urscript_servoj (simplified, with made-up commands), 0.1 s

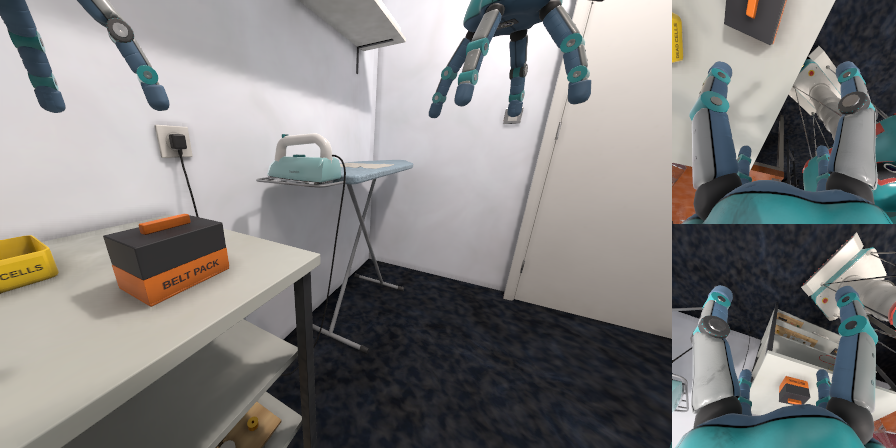R joints 16 105 20 127 -58 104 137, 281 -392 236, 0 0 -100, 0 100 0, 126, tips 0 -73 123, 72 0 123, 0 72 123, -72 0 123. L joints 111 29 -70 86 -72 97 -8, 418 -4 226, 0 0 -100, 0 -100 0, 126, tips 0 73 123, 73 0 123, 0 -73 123, -73 0 123. Torso joints 331. Base. Head -38 18. Camera 151 -57 185, 75 -59 -30, -62 -79 0
right: servoj([0.2766, 1.8381, 0.3554, 2.2201, -1.0114, 1.8141, 2.3965])
right: rq_move(0)
right: set_thumb([0.000, -0.073, 0.123])
right: set_index([0.072, 0.000, 0.123])
right: set_middle([0.000, 0.072, 0.123])
right: set_ring([-0.072, 0.000, 0.123])
left: servoj([1.9338, 0.5056, -1.2150, 1.4964, -1.2502, 1.6950, -0.1338])
left: rq_move(0)
left: set_thumb([0.000, 0.073, 0.123])
left: set_index([0.073, 0.000, 0.123])
left: set_middle([0.000, -0.073, 0.123])
left: set_ring([-0.073, 0.000, 0.123])
set_torso([0.331])
set_base([0.000, 0.000, 0.0000])
set_head([-0.6646, 0.3092])

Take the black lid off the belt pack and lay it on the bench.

right: servoj([0.2768, 1.8405, 0.3542, 2.2206, -1.0107, 1.8124, 2.3963])
left: servoj([1.9341, 0.5064, -1.2146, 1.4994, -1.2502, 1.6945, -0.1318])
set_base([0.033, 0.003, -0.0857])
